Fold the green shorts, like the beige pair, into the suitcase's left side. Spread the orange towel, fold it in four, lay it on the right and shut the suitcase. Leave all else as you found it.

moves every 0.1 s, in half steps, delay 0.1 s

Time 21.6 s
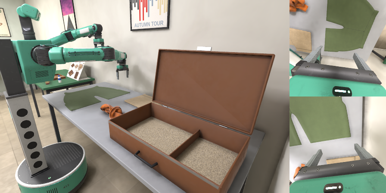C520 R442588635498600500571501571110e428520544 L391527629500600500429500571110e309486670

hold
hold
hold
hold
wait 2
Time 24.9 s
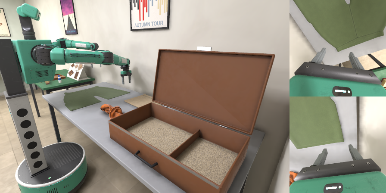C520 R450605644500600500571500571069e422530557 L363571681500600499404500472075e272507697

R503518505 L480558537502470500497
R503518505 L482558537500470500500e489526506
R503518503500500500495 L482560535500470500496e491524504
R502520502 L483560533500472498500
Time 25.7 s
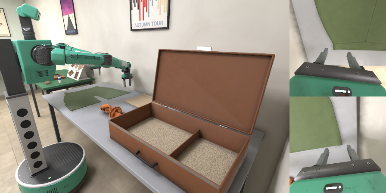C520 R451613646500600500571500571061e419535561 L356597696500600499421500439060e266517700

R502518502502500500496 L489576524502486500497
R500516502 L492570521500488500500
R500514500500500500500 L493560515500492498500
R500510500 L494546509500494498500
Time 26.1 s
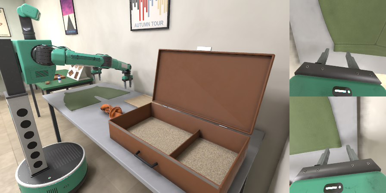C520 R452618647500600500571500571057e417538564 L354614701500600500427500431057e267528699

R500506498 L494532507500494500500
L498516502
hold
L500496498
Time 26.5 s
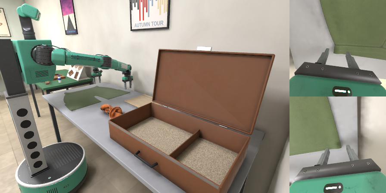C520 R452619647500600500571500571057e416539565 L354619703500600500429499429057e267530699

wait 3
L498496498
R499498496 L499494496
hold
hold
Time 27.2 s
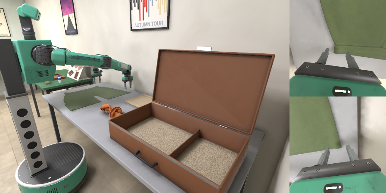C520 R452619647500600500571500571057e416539564 L354619702500600500429500429057e267530699

hold
R497502495 L496502499
R495506493500500502497 L494508499500500500497
R495512493497500503500 L493514496500500502500
R493516492497500503497 L493518496498500502500
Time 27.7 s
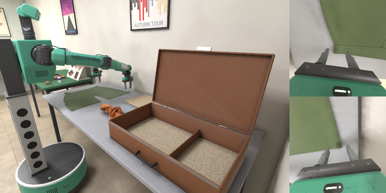C520 R452620646499600499571501571054e416540565 L353620702500600500429499429054e267531699

R493520492497500503500 L495522497497500503497e513510495
R496522491497500503500 L495524497497500503496
R495524493 L497524497497500503500
R495524493498500502500 L494526499
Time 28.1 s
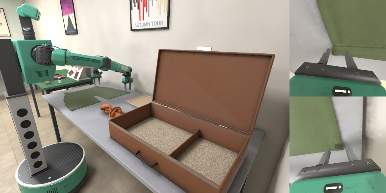C520 R451625645496600497571505571051e414543567 L352625702497600497429496429050e269533698

R497520497 L498522498
R498516498 L498518498
R498512498 L498512498
R497508495 L498508498
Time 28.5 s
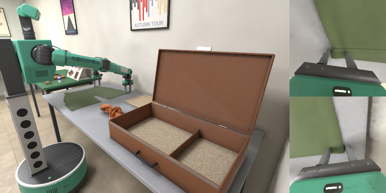C520 R451630645496600496571506571051e411546569 L352630702497600497430495429050e269536698

hold
hold
hold
R495502495500500500493 L498502498500500500494
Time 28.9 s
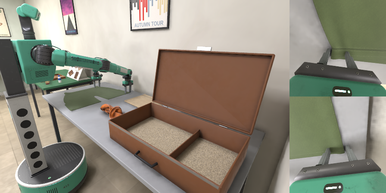C520 R451630645496600497571505571051e411546569 L352631702497600497429495429050e270536698

R493502492500500500487 L497502495500500500487
R493502492 L495502495
R493502492500500502493 L495504495500500500494
R493502492 L495504495
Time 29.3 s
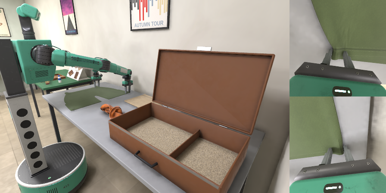C520 R450630645496600497571505571031e412546568 L351631701497600496429495429031e269536698

R493502492500500500494 L495504495500500500494
R494502491 L493504494
R496502491500500500494 L493504494500500500493
R495502493 L493504494
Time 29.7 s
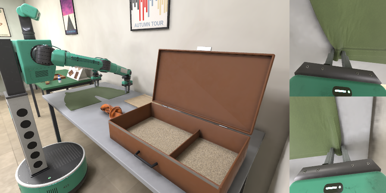C520 R449630644496600497571505571019e414545566 L351631700497600496429495429019e269536698

R495504493500500500494 L495504497502500500494
R495502493 L493504494
R495504493500500500494 L493504494500500500493
R494504491498500500494 L491504494500500500493
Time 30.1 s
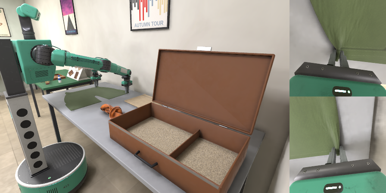C520 R449630643496600497571505571005e414545565 L350631700497600497429495429009e268536698

R496504491 L493504494500500500495
hold
R497504493
hold
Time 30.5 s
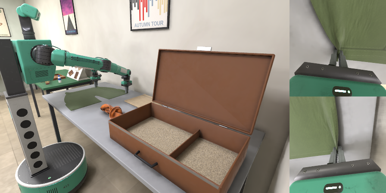C520 R448630643496600496571506571005e415545564 L350631699497600497429495429008e267536698

hold
R499504496500500500500
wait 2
R496494491 L495500497
R490482488 L493496496
R485464483500500500495 L491488494
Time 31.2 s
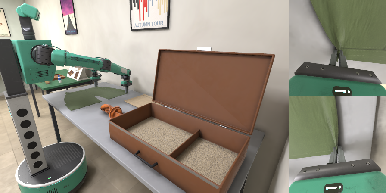C520 R448630642496600496571506571005e416544562 L349631699497600497429495429008e267535698

R480450477 L490480492
R477442475 L490474490
R473442474 L490474490
R473442472500500500500 L490474490
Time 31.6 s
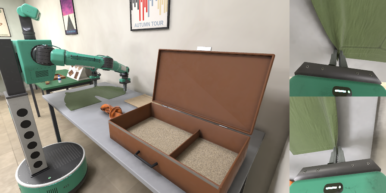C520 R443620638496600496570505571004e423536552 L347627697497600497429495430008e264533699

R472444469500500498500 L490474490
R470444469 L488474489
R470444469502500500500e516464464 L488476489502500498500
R468446469502500500500 L488476489
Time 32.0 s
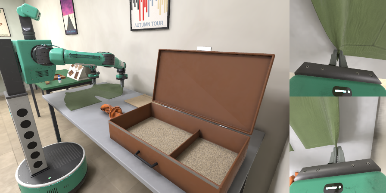C520 R437608632497600497570504571004e427529543 L345622696497600497429495429008e261530700

R468446467 L488476489
R468448467500500498500 L488476489500500498500
R467450464 L488476489e491486502
R465450464 L486476487502500498500e491482502
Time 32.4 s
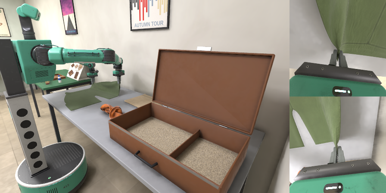C520 R431597625498600499570502571004e430522534 L343617693498600498429497429008e258527701

R465450464502500500500 L486476487502500498500
R463452462502500498500 L486476487502500498500
R463454462 L488476487
R466458466 L488480487502500498500
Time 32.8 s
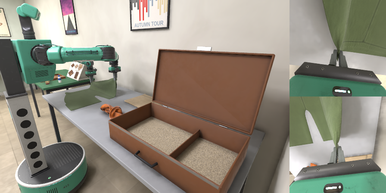C520 R423587617499600500570501571004e432517525 L341612691499600499429499429008e254524702

R471466471500500500500 L490484492
R476474477 L491488492
R483482482 L493490494
R490490490500500500500
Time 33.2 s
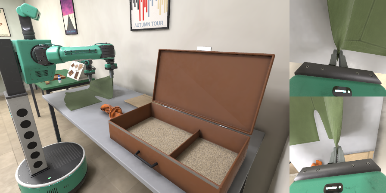C520 R418581612500600500570500571004e432515521 L339609689500600500429500429008e253523702

hold
hold
hold
hold
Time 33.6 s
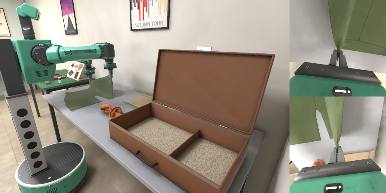C520 R417580611500600500571500571004e432514520 L339609689500600500429500429008e252522702

hold
hold
hold
hold
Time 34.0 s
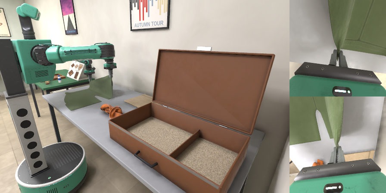C520 R417580611500600500570500571004e432514520 L339609689500600500429500429008e252522702

hold
hold
B495500500
B484500500
B469500501
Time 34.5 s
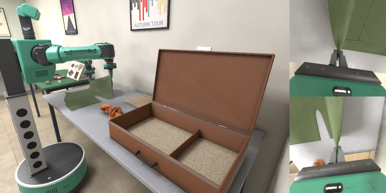C520 R416581610499600499570501571004e430514518 L338610688499600500429499429008e250522700

B457500501
B447500501
B441500500
B439500501
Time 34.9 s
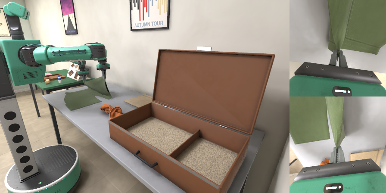C520 R399579594500600500570500571004e415514503 L321608672500600500429500429008e234522685

B441500501
B449500501
B458500500
B470500500
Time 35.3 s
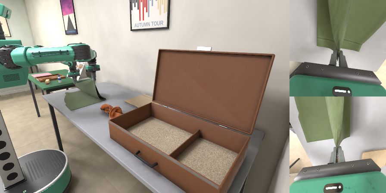C520 R383579578500600500570500571004e399514488 L305608656500600500430500429008e219523669

L502502502500500500500 B484500500
hold
hold
hold
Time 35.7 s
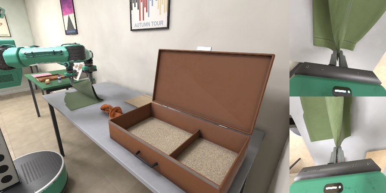C520 R381580576499600500570501571004e396514485 L303609654500600500430500429008e216523666

hold
hold
hold
hold
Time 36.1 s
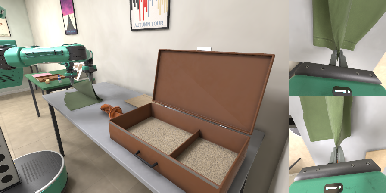C520 R380580576500600500570500571004e396514485 L302609653500600500429500429008e215522666

hold
hold
hold
hold
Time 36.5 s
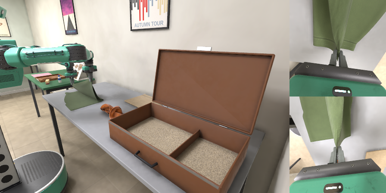C520 R381580576500600500570500571004e396514485 L302609654500600500430500429008e216522666

hold
hold
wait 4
R493504492502500498500 L498498498502500498500
R486512487505500497500 L497500497505500497500
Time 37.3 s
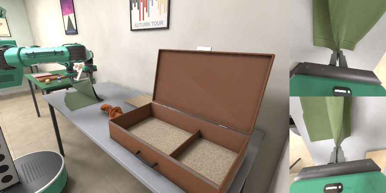C520 R381580576500600500570500571004e396514485 L302609654500600500430500429008e216522666

R481520482508500493500 L495500495506500493500
R476524477508500491500 L493502494508500491500
R471530471508500490500 L491504492510500490500
R470534469511500488500 L491506492511500488500
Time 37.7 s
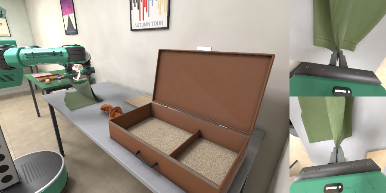C520 R376585572505600505570493571004e396517479 L301610653505600505430508429008e212523666

R469536471513500488500 L491508492511500488500
R469538471512500490500 L491508492511500488500
R469538471510500490500 L491508492513500488500
R470538469511502488500 L492510490513500488500
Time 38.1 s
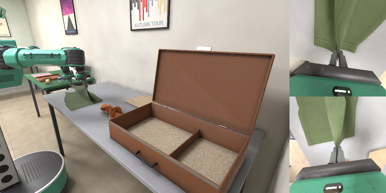C520 R370593566513598514569481570004e396521473 L300612651514598514431520430008e208524666

R469538471511502488500 L492510490510500490500
R469538471513500488500 L490512492510500490500
R469538471512500490500e497524485 L490512492511500488500
R469536471510500490500e498522489 L490512490511500488500
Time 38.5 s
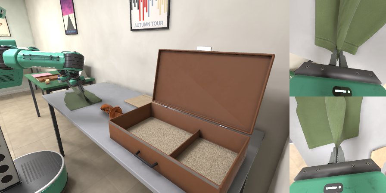C520 R364602560521595522567470567004e396527469 L298614650521595522433531433008e205527666

R469538471508500490500 L490512490511500488500
R471540471508500491500 L490514490513500488500
R471540471508500491500 L490516492513500488500e494514499
R472542469508500491500 L490518490511500488500
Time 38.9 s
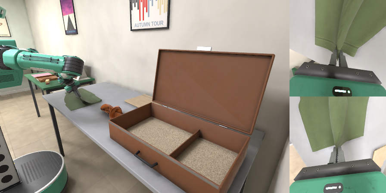C520 R358611554528592528565461565004e395534467 L297618648530591530436542436008e203530666

R471540471508500491500 L490518488511500488500
R471540473508500493500 L488520487511500488500
R474536476508500493500 L488520489510500490500
R478532479505500495500 L490518492508500491500
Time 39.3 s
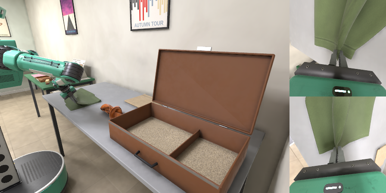C520 R353618549532589532563454563004e394540466 L295621646536586536439551439008e201534665

R483522484505500495500 L493512492506500493500
R488516487 L495508495505500497500
R493508492 L495504497502500498500
hold
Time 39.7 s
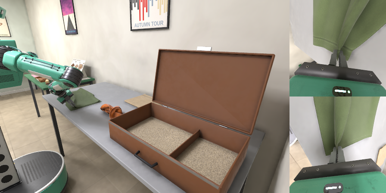C520 R349624545535587535562450561004e392546465 L293625644540582540442557442008e200538664

hold
hold
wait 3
R498498498500500498512 L500498500500500500510
Re503494507 L500498498500500500508
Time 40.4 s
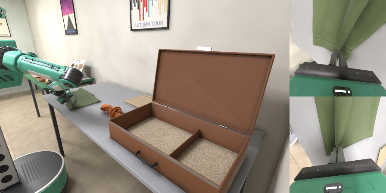C520 R349625545535587535562450561008e392546465 L293625644541582540442557442008e199538664

R498498498500500500500 L498498498
R500498500
hold
hold
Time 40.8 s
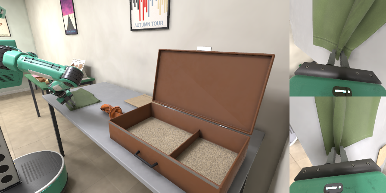C520 R349624545535587535561450561016e392545466 L293625644541582540442557442016e200538664

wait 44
R498498500500500500512 L500498500500500500512
hold
L498498498
hold
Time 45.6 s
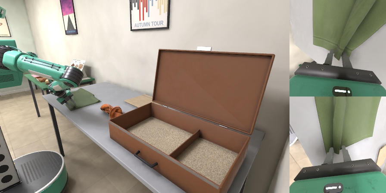C520 R349624545535587535562450561028e392545466 L293625644541582540442557442028e200538664

R498500498
R497500495497500503500 L497500497497500503500
R495502493492500509500 L493500494492500509500
R491502492489500512500 L490500490489500512500
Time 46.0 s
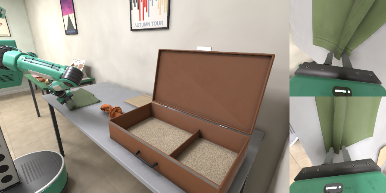C520 R349625545534588534562452562028e393544466 L293625644539584539441555441028e200537664

R490502490487500514500 L486500487487500514500
R486500487485500515500 L485500485484500517500
R483500484482500517503 L483498482482500519500
R480500479482500519500 L480498479482500519500
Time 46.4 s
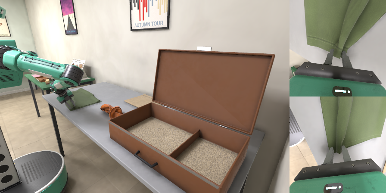C520 R347625543525593526566464566028e393543466 L291625642531590531436544437028e201535665

R478498477482500519500 L478496479482500517505e510482502
R477496475482500519500 L475496474482500519500e509480504
R478492479484502517506 L478492477482498517504e510484502
R486486489487506514500 L488486487485492515500
